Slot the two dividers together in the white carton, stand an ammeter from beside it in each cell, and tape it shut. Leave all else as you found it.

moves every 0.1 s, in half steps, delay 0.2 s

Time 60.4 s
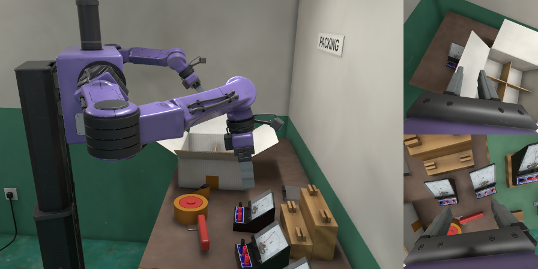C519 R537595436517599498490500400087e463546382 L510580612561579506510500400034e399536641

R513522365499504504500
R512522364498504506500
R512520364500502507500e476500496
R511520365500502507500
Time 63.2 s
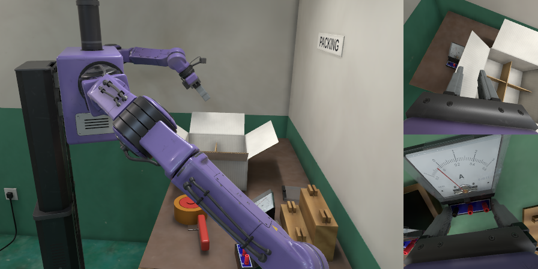C519 R543640348504600499485500401087e481543389 L511580612561579506510500401034e399536641

R502502501500500500460
R501502498500500500460
R502502501500500500490
R500502500500500500490
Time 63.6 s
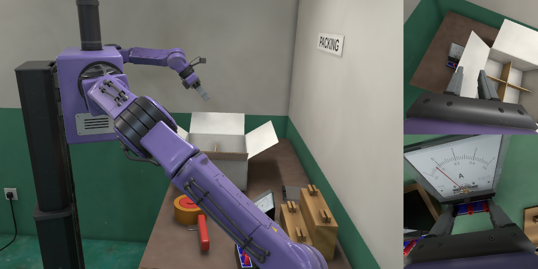C519 R543640348504600500485500401072e481543389 L511580612561579506510500400034e399536641

R500502500500500500490
hold
hold
hold
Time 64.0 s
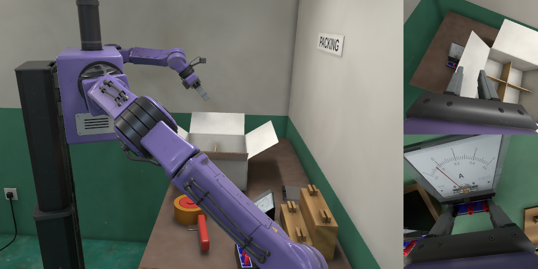C519 R543640348504600500485500401072e481543389 L511580612561579506510500401034e399536641

hold
R500470500
R502440501
R503404502
R499384504
R499370504
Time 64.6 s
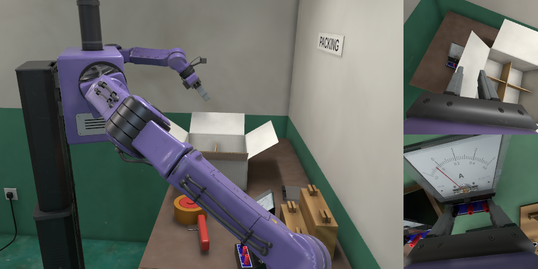C519 R544632348503600500485500401072e474542385 L511580612561579506510500400034e399536641

R498366506
R499372523499496502500
R498384549499488502500
R497412584499480502500e467502492
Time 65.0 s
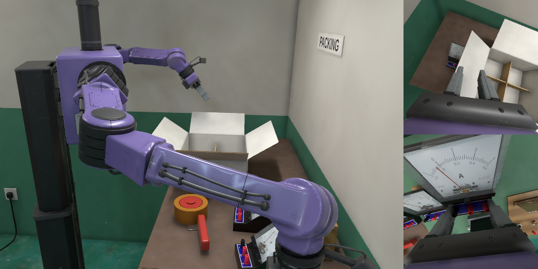C519 R543609350504600499486500401072e464546382 L511580612561579506510500401034e399536641

R495442612500476500500
R493464630502474501500
R493476637502472501500
R493480637502470501500
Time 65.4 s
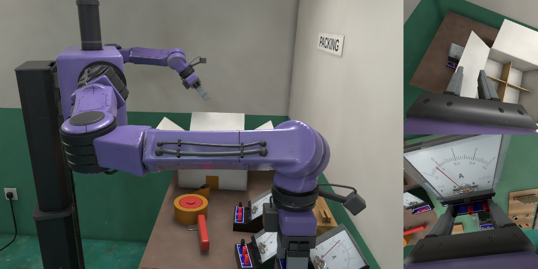C519 R543597367504600499499499400072e458548381 L511580612561579506510500401034e399536641

R494482638502470501500
R492482639502470501500
R492482639502470501500
R492482639502470501500
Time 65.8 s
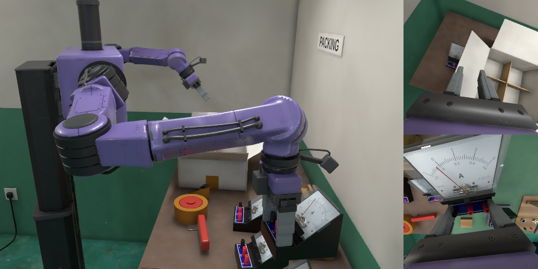C519 R542593391503600499517499401072e457548380 L511580612561579506510500401034e399536641

R493482640502470501500
R494482638502470501500
R494482638502470501500
R493482637502470501500
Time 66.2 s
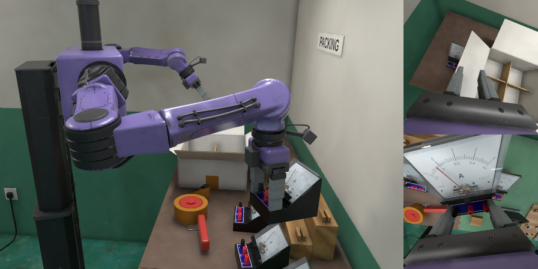C519 R541590415503600500534499406072e463545381 L511580612561579506510500401034e399536641

R492482639502470501500
R492482639502470501500
R492482639503472499500
R492482639503472499500
